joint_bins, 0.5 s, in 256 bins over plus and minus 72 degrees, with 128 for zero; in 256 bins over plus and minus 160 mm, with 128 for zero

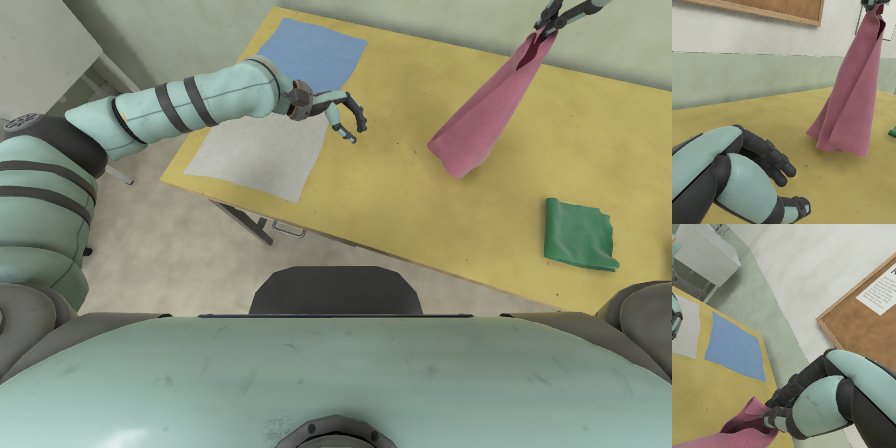R joints 70 105 -45 121 117 -50 23, 475 -282 1130, 22 13 -97, 82 51 25, 0, tips 13 32 105, 18 42 105, 3 39 104. L joints 67 46 -63 104 98 -38 54, 456 -44 944, -42 -63 -65, -83 55 1, 22, tips 13 -22 105, 18 -56 105, 4 -57 105. Torso joints 229. Base. Head 0 63. Camera 126 -1 1325, 32 0 -95, 0 -100 0

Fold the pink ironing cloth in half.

128 128 128 128 128 128 128 1 128 128 128 128 128 128 128 128 128 122 94 137 90 151 130 97 69 128 128 128 128 128 128 128 128 128 128 128 128 128 128 128
